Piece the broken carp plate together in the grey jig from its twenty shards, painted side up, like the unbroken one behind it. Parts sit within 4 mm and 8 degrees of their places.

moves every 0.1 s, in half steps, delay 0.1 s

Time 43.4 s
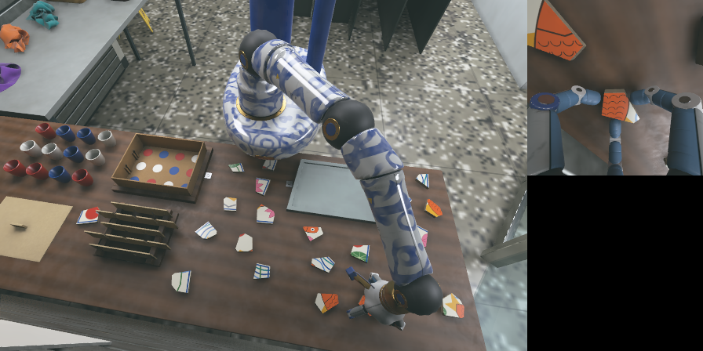C558 R570684265500600499595500532040t500473633i525514633m475514633e543591336

Rt500503496i493496495m507496495
Rt500507494i488493492m512493492
hold
Rt500510497i487493495m513493494
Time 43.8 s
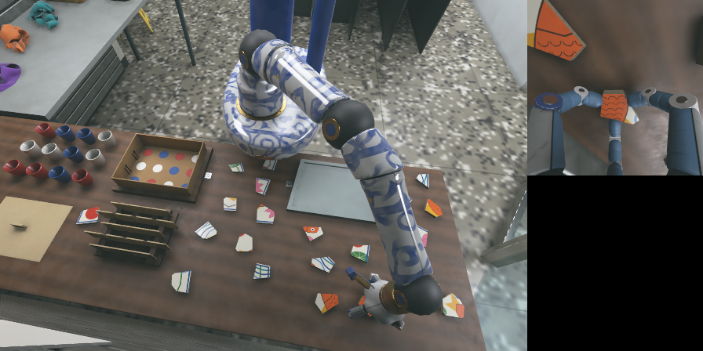C558 R570684265500600499595500532037t500473631i523513630m477512631e543591336

hold
Ri487493494
hold
Rt500509495
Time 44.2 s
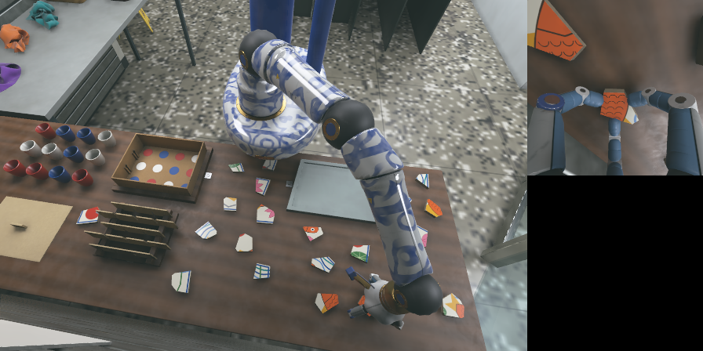C558 R570684265500600499595500532036t500474632i523513632m477512632e543591336

hold
R499496502
R499478506500498500500
R499460517500496500500
R495454546500492500500i487492493m513495493
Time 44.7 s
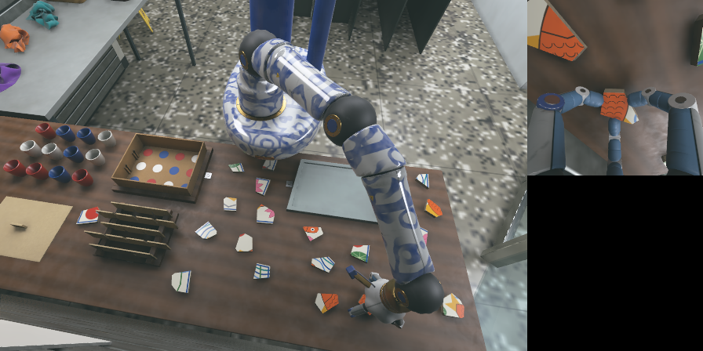C558 R570679267500600499594500534036t500474632i523513632m477512632e543585337

R490458581500488500500
R486468610499484502500
R483480624501480503500
R484492629501478503500e505412562
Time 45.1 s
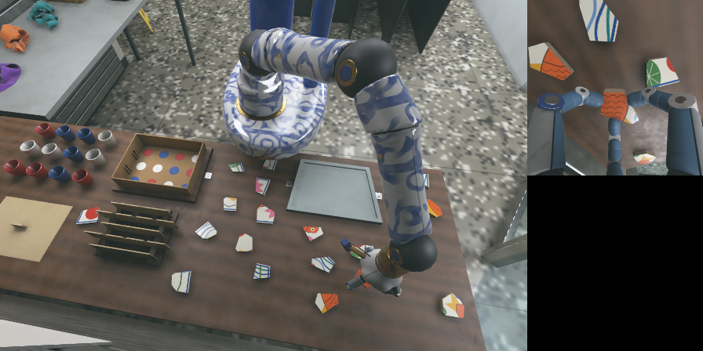C558 R568674287500600498590501543036t500474632i523513632m478512632e545561348

R485496629501476503500e503424561
R485498631501476503500e500434559
R485498629499476502500e497442556
R484500627500476500500m513496493e496448553
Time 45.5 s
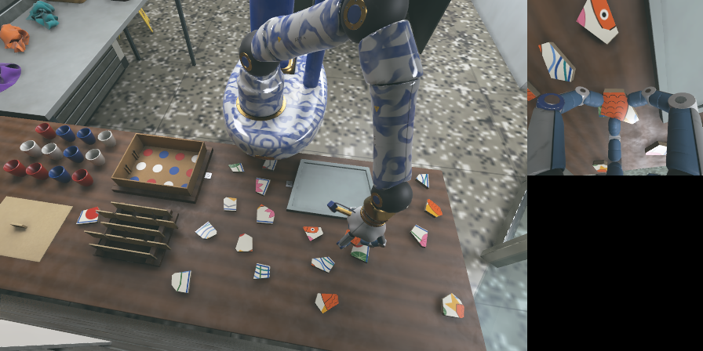C558 R564674317500600496580502560036t500474632i523513632m478512632e545546360

R486498628502476501500
R485500629501476503500
R484500627499478502500
R487502612500482500500
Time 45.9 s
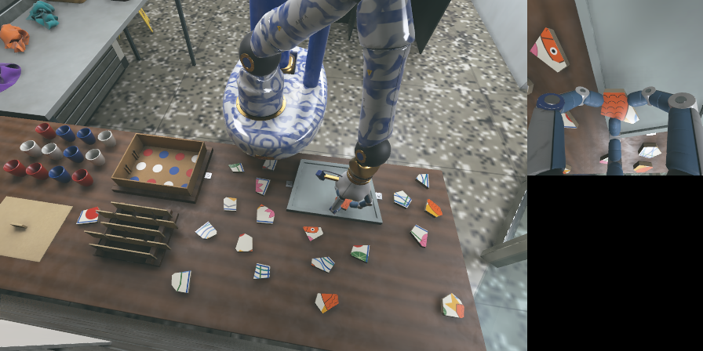C558 R561674344500600495569503572036t500474632i523513632m478512632e544537372

R488504591502488501500
R493508565502492501500
R494508541
R497506521502498501500
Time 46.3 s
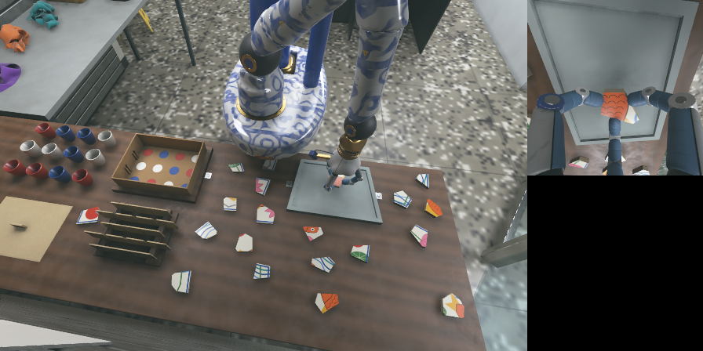C558 R560675355500600496566503575036t500474632i523513632m478512632e546535377

hold
hold
hold
Rm513497493
hold
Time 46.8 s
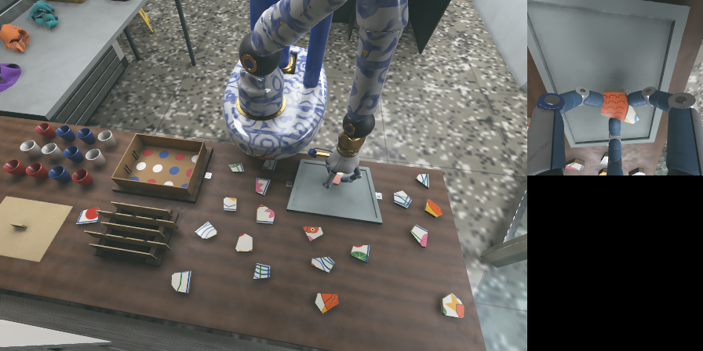C558 R560676356500600496565503576036t500474632i524513632m478512632e546535377

hold
R502502501
R504504502500502500500
R506508501
R506508501500502500500
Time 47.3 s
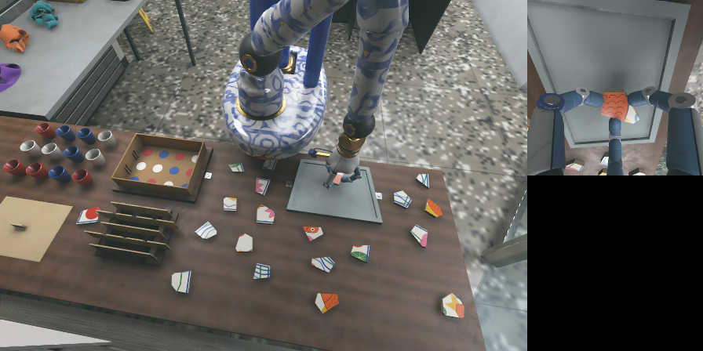C558 R560676356500600497566503575036t500474632i524513632m478512632e547536377

R506508501501502498500
R504508502
R502508501
R500506500
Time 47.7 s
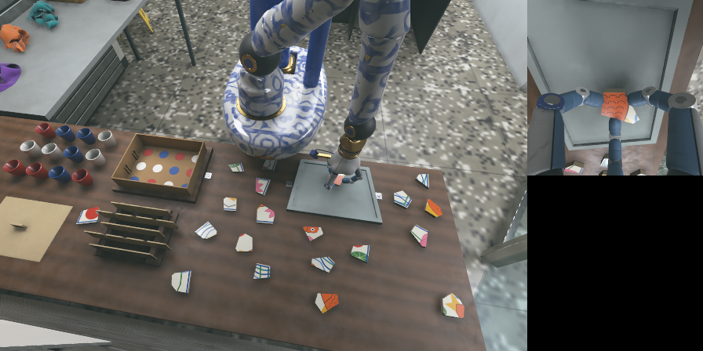C558 R562678357500600497567502574036t500474632i524513632m478512632e548538375

R500508500
R500508500
R500508500
R500508500
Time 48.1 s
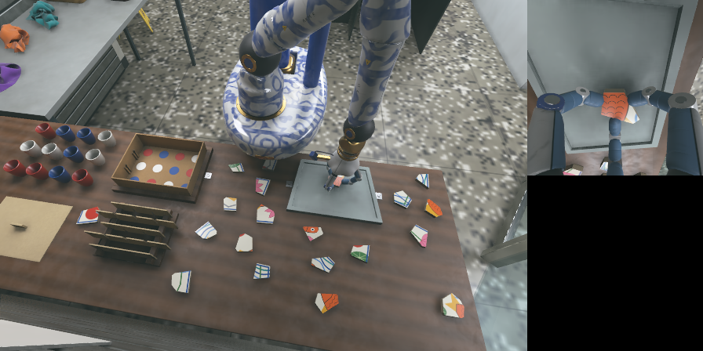C558 R562680357500600497567502574036t500474632i524513632m478512632e549539374

R500510500
R500508500
hold
hold
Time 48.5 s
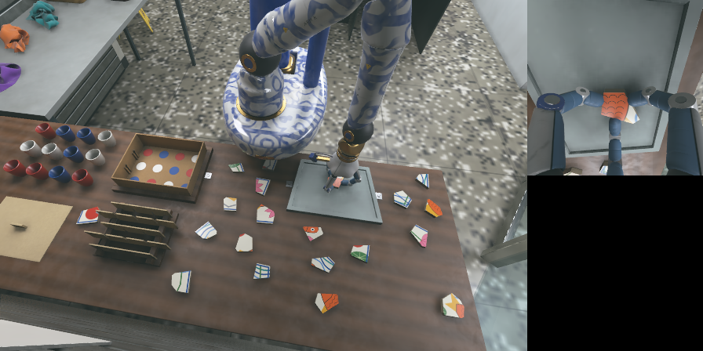C558 R562682357500600497567502574036t500474632i524513632m478512632e550540373

Rt500505497i492495496m508498496
Rt500501500i499499500m501500500
Rt500499500i501500500m499500500
Rt500498500i501501500m498501500
Rt500497500i501501500m498501500
Rt500497500i502501500m498502500
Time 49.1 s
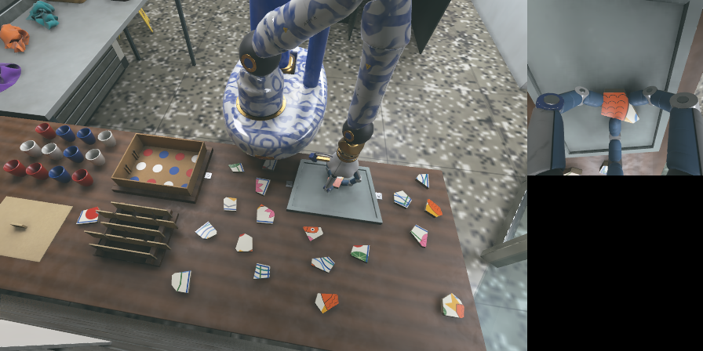C558 R562682357500600497567502574040t500472632i525514632m476513632e550540373

Rt500497500i502501500m498501500
Ri501501500m498501500
Rm498501500
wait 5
R500484500t500496504i505503506m495503506
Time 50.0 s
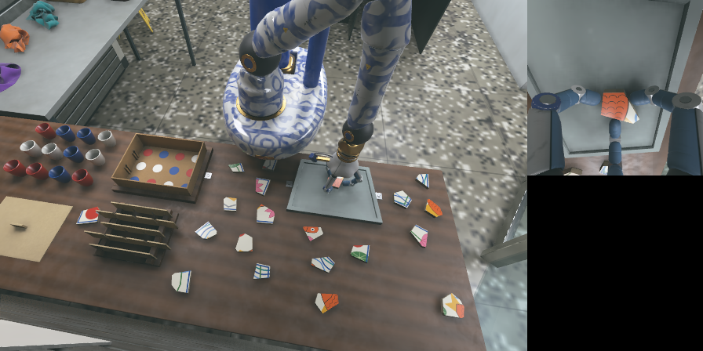C558 R562682357500600497567502574045t500470632i527515632m473515632e550541373

R500468500t500494506i506504507m494504507
R500456500500504500500i505503506
R496448498500508500500
R486430492500516500500
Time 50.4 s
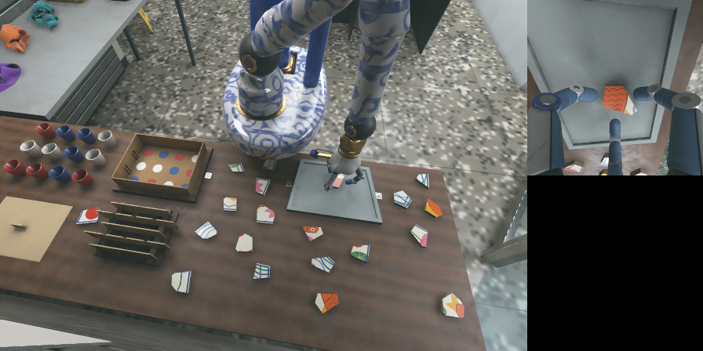C558 R561673356501600497569502573059t500464638i533519639m467519639e545534378

R471418482500526500500e446448552
R441430465502536501500
R417452450502542501500
R400476440501544503500t500498501
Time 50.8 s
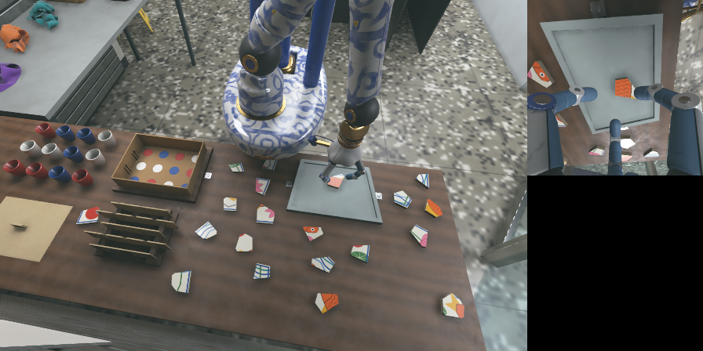C558 R553660352500600497582501558059t500464638i533519640m467519639e532525384

R392492443499546502500
R390500448499548502500t500499501
R388502452499550502500
R385502457499552502500e471504467
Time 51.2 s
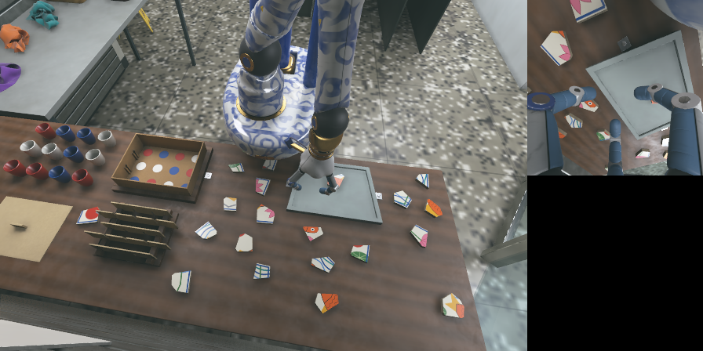C558 R531658340499600498596501528060t500462639i533519640m467519639e523524378

R386500462500554500500e470506469
R387500464500554500500
R386500466501554503500
R388500467501556503500
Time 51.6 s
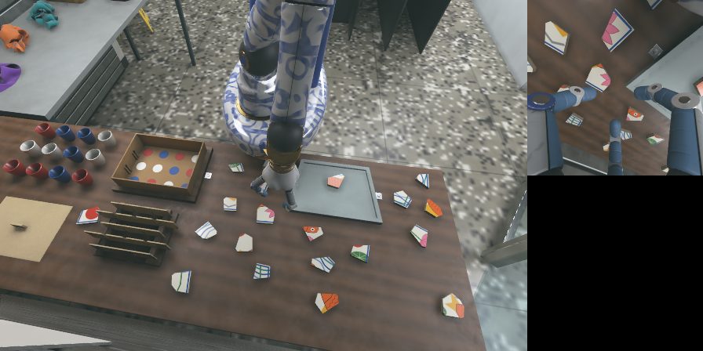C558 R507658332499600499599500489060t500462639i533519640m467519639e516526370

R388500467499558502500
R387500469499558502500
R386500471499556502500
R388500471499556502500e470526454
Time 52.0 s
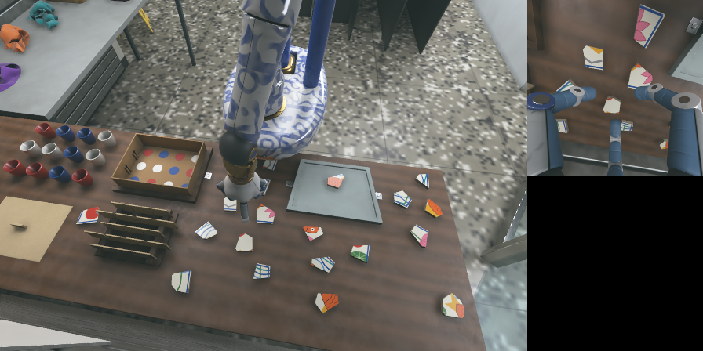C558 R480658324499600500584501445060t500462639i533519640m467519639e508529362

R389500474500558500500e471530452
R389500474500558500500e466534454
R386500475499558502500e461538454
R388500476499556502500e458540457
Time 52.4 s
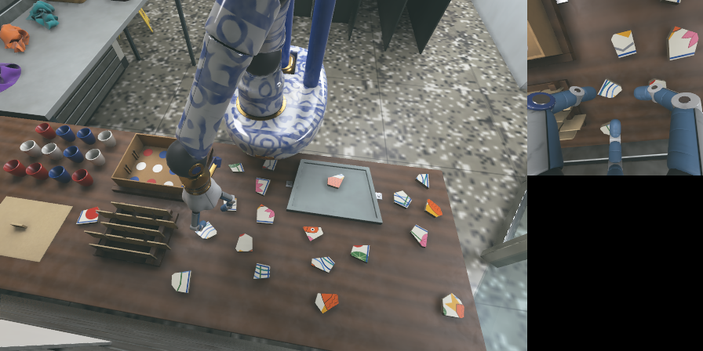C558 R459659319499600501558501419060t500462639i533519640m467519639e501536352

R387500478497556501500e454542457
R385500483497556501500
R386500490499556502500
R384500498499556502500
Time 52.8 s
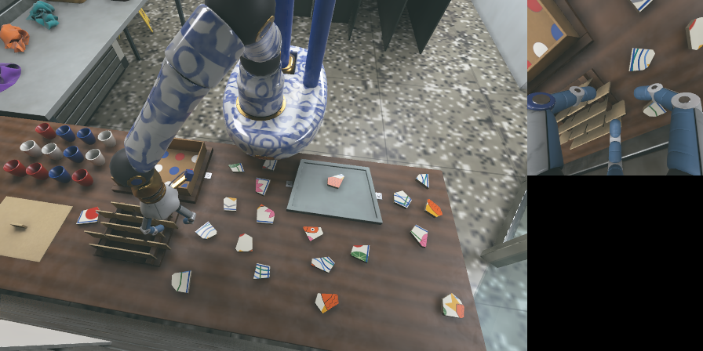C558 R435658315500600501520501402060t500462639i533519640m467519639e490546343

R382500504497554501500
R383500511497552501500e431552482
R383502517499552502500
R383502522499552502500
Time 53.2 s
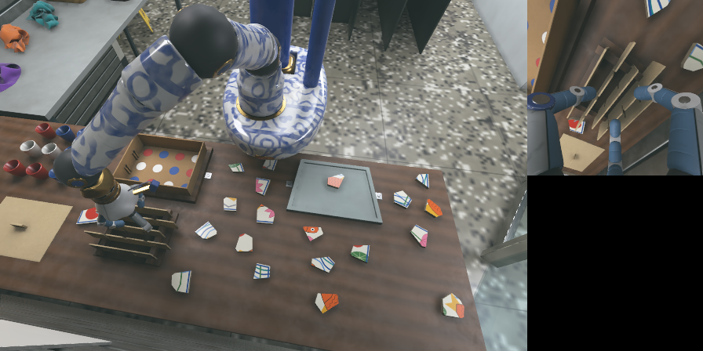C558 R411659317500600501481501402060t500462639i533519640m467519639e475557339

R383500526497550501500
R381504530497548501500
R384510529497546501500e413566518
R387528528499546502500
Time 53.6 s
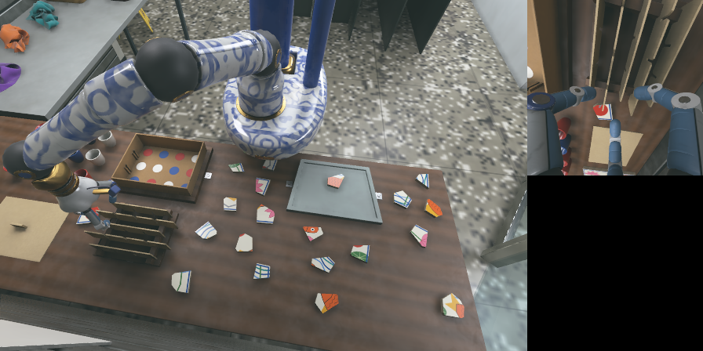C558 R386659323501600501447501415060t500462639i533519640m467519639e456570342

R396544526499542502500
R423560520497534503500
R453568512497528503500
R479562504498518504500
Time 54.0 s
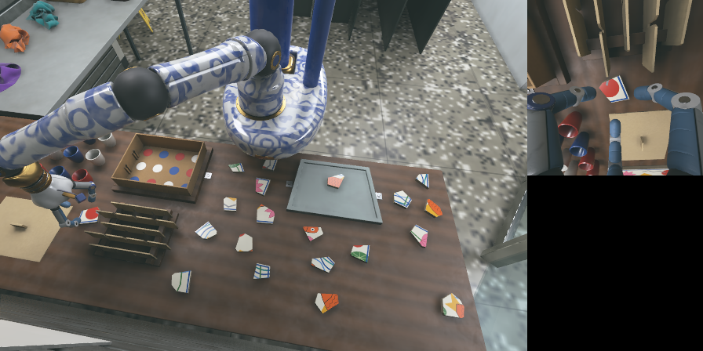C558 R367669328501600500425501434060t500462639i533519640m467519639e441586349

R494546499499510502500
R500522500
R500506500
hold
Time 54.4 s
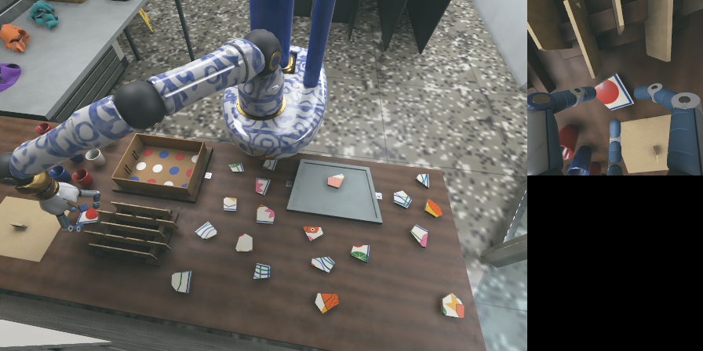C558 R365677328500600500421500439060t500462639i533519640m467519639e440590349

hold
hold
R501512507
R501526513
R501532512
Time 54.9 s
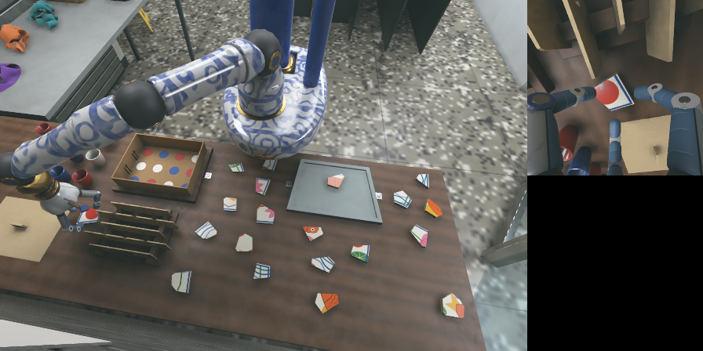C558 R365679329500600500421500439060t500462639i533519640m467519639e440591349

R502528505
R502516501
hold
R500500500
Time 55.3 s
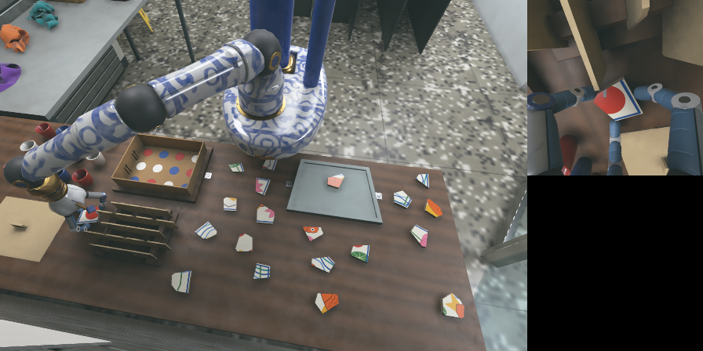C558 R365683330500600500421500439060t500462639i533519640m467519639e439593349

hold
Rt500502498i498499497m503498497
R500500500t500505494i496498494m504497494
R500502500t500505494i496498494m504497494
Rt500504498i497498500m503498500
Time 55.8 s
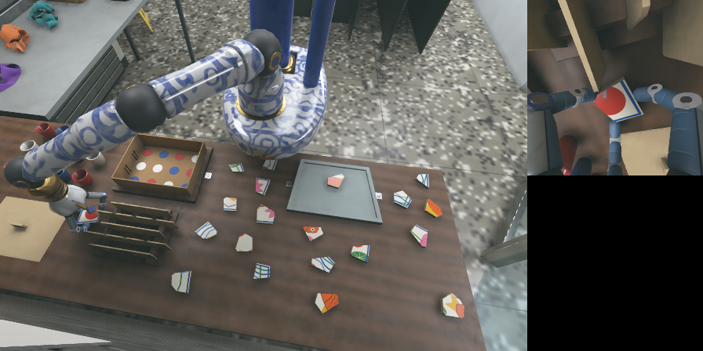C558 R365684330500600500421500439056t500464635i531518635m469518635e439593349

Rt500506501i491495500m509495500
Rt500510500i485491497m515492497
Rt500512498i483490494m516491494
hold
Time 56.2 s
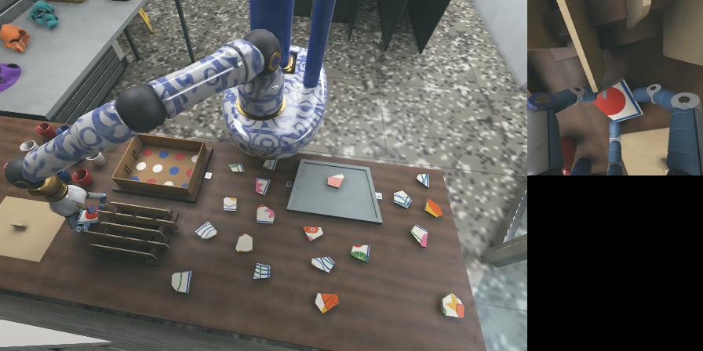C558 R365684330500600500421500439053t500465638i530517637m470517637e439593349

hold
R500476500t500512495
R500450500
R500420500500502500500e513456495
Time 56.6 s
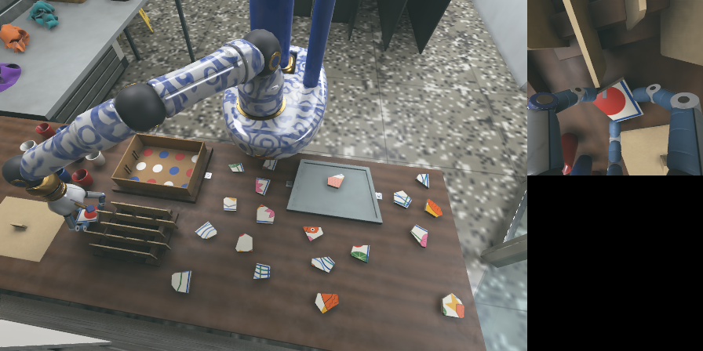C558 R365677330500600500421500439051t500467638i530517637m472514636e440590349

R505402498500504500500e519446493
R533406491500504500500m514497495e542430480
R566424479500504500500e568424465
R599456470500504500500
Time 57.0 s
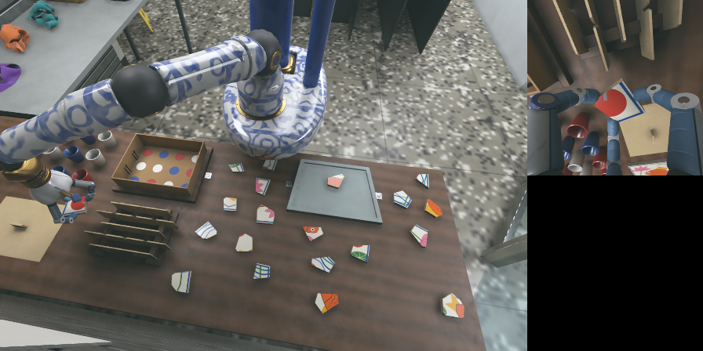C558 R375660327499600499419499441050t500468637i530518638m472513636e449576345

R619482464503504499500t500509497i484489493m514499496
R628496464503506499500
R628500464
R630500464501506498500e607460478
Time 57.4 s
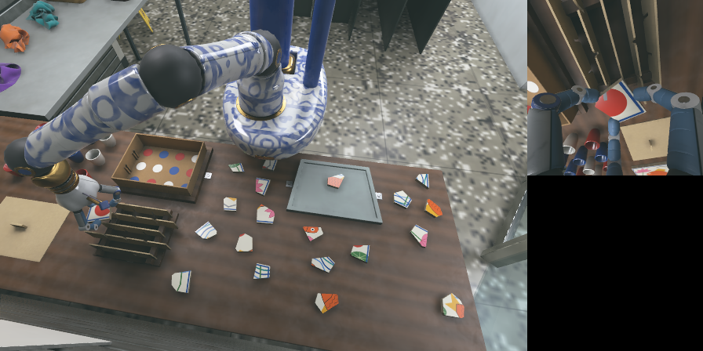C558 R398659320499600499417499444050t500468638i531517638m473514637e470563338

R630500469501506498500m513499495e606466484
R634500481500506500500e605462497
R631498497500506500500e601458508
R633498507501506498500m514500495
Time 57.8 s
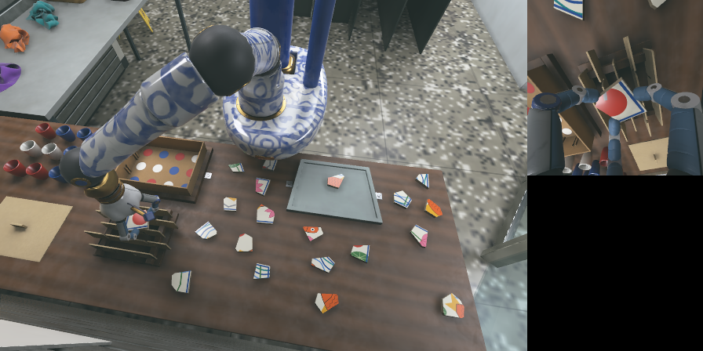C558 R429659316499600499415499448050t500468638i532517638m474514636e493554337

R632498509501506498500
R631500511503506499500
R632500514501506498500e593468537
R632498524501506498500
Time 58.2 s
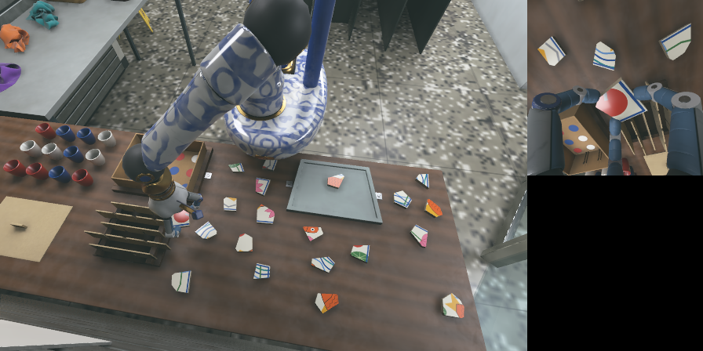C558 R453659318499600499413499451050t500469638i533517638m474515636e512546344

R629498536501506498500
R624498545501506498500
R622500546500506500500e573468568
R624500541500506500500t500507497i481490492m513500496e574476570
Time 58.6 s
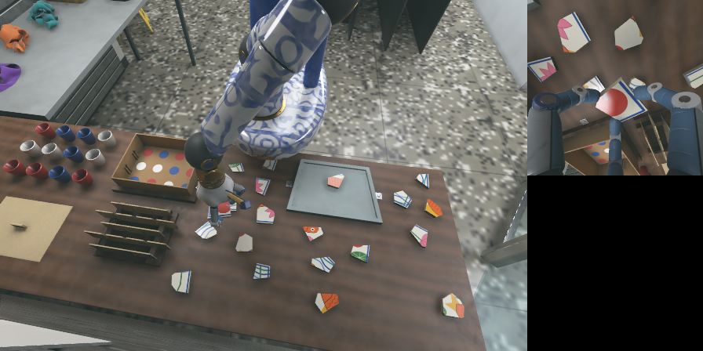C558 R480659327499600499411499455050t500469638i533517638m474515636e529538357

R628500533501506498500e570482573
R630498523501506498500
R630500519501506498500
R630500523
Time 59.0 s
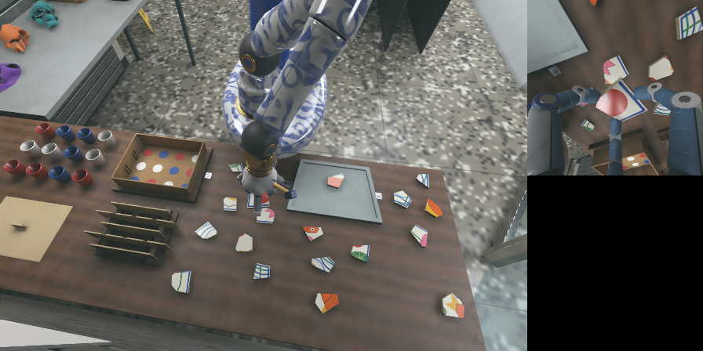C558 R507659332499600500409499459049t500469637i532515638m474518637e543535373

R627502535499504497500i479492491m513496495e551500582
R615516541499506497500t500505498i479495491m513494494
R601534539i479496492
R562558523500502500500i480497492
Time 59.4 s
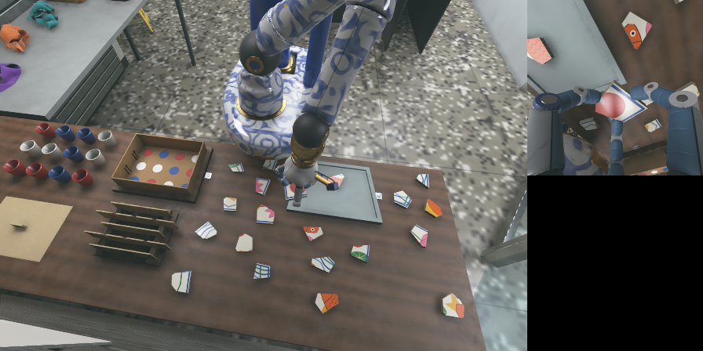C558 R531663340500600500407499463048t500470637i530513637m473518638e553537388

R524576511500502500500m514494493e531546459
R502568501501502498500i481497492e521544448
R496548498t500505499m515493493
R497524501
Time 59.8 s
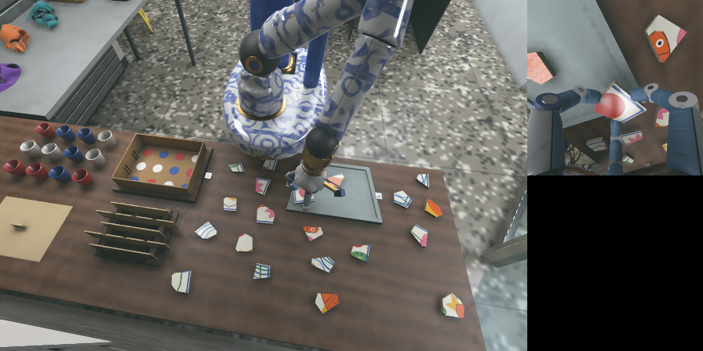C558 R534676342500600500407500464048t500470637i529514637m472518637e559546380

Rt500504499i481497493
hold
hold
hold
R501498498500510500500i481498492m517494493
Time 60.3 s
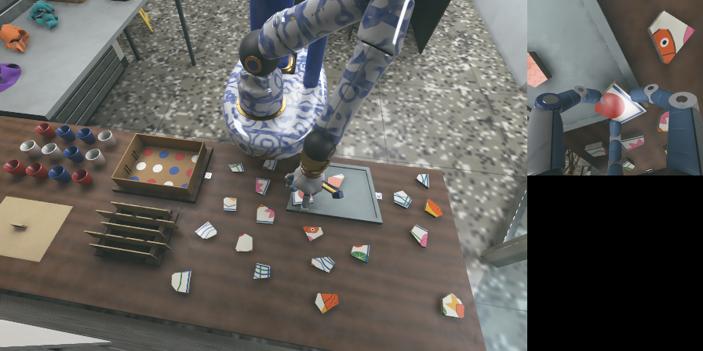C558 R534677342500600500407500464048t500470637i528515637m471517637e559546379

R503498497503522499500
R504500495503530499500i481498493
R504500495503534499500
R505500498503530499500
